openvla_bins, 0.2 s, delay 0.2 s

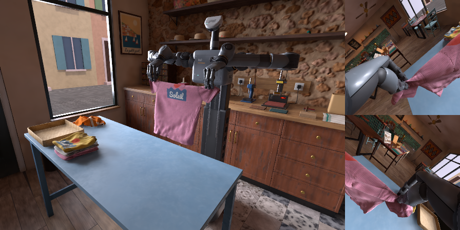R -114 -228 1129, -13 98 15, -53 6 -85, 0, tips 16 39 125, 24 52 126, 6 51 126, -13 48 121. L 182 -149 910, -14 98 17, 68 -3 73, 0, tips 16 -35 125, 24 -51 125, 6 -51 125, -13 -48 121. Base. Camera 562, 2 -95 -30

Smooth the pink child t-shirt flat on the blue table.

128 128 128 128 128 128 0 128 128 128 128 128 128 128 128 128 128 128 128 128 128 128 128 128 128 0 128 128 128 128 128 128 128 128 128 128 128 128 94 128 128
